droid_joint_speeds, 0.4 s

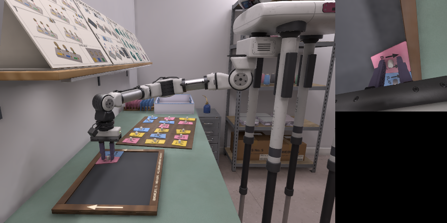R joints 14 82 -90 71 82 -87 -33, 821 230 30, 0 0 -100, 100 -1 0, 26. Torso joints 643. Base. Camera 553 1024 410, 3 -97 -23, -100 -3 -1

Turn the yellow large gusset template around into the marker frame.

[0.02, 0.04, 0.05, 0.04, 0.02, -0.06, 0.01, 0.77, 0.000, 0.000, 0.000, 0.000]
